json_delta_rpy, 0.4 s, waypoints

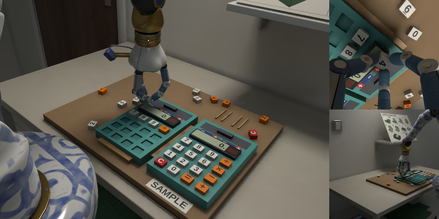R 485 95 883, 6 5 -100, 98 20 7, 20, tips 0 -18 146, 16 9 146, -16 9 146. Base. Camera 17 -328 1252, 66 51 -55, 64 -77 5

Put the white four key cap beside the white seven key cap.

{"arm": {"position": {"x": -73.2, "y": 3.0, "z": -4.0}, "rotation": {"roll": 2.0, "pitch": -0.7, "yaw": -11.2}, "grip": 0.04, "thumb": {"thumb_x": 0.0, "thumb_y": 6.4, "thumb_z": -3.3}, "index": {"index_x": -7.4, "index_y": -4.8, "index_z": -3.9}, "middle": {"middle_x": 7.2, "middle_y": -4.5, "middle_z": -3.4}}, "base": {"forward": -0.1, "left": 0.1, "turn_left": 0.0}}
